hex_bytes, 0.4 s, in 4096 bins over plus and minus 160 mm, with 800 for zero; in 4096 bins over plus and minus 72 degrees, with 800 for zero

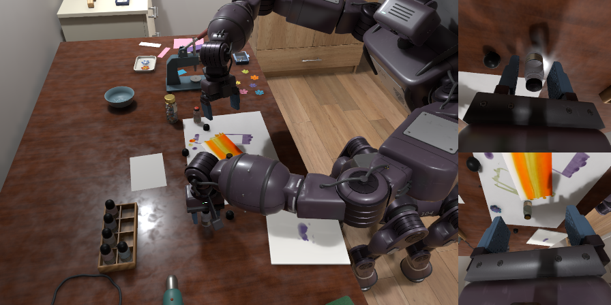R -11 645 874, 12 98 -18, 83 0 55, 88. L -49 766 564, 0 100 0, -99 0 -16, 46. Camera 803, 1 69 73, 100 -2 0

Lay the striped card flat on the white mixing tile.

80080080080080080010E7FA7F5682800800800835
